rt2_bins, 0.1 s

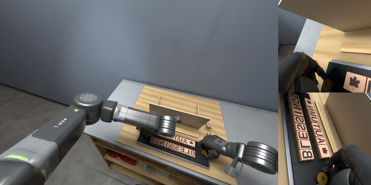R 320 -280 904, 0 0 -100, 81 58 0, 13, tips 15 27 124, 15 68 125, 6 43 74, -10 40 65, -22 39 60. L 388 13 905, -12 17 -98, -81 -59 0, 12, tips 15 -28 124, 16 -68 125, 6 -43 74, -10 -40 66, -21 -39 59. Base. Head 7 42. Camera 74 7 1488, 73 9 -67, 12 -99 0

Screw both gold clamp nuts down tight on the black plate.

0 128 128 127 128 127 113 223 127 126 128 128 128 129 128 128 128 128 128 128 128 128 128 128 128 128 128 128 111 230 128 127 127 128 128 128 128 128 128 128 128 128 128 128 128 128 128 128 128 128
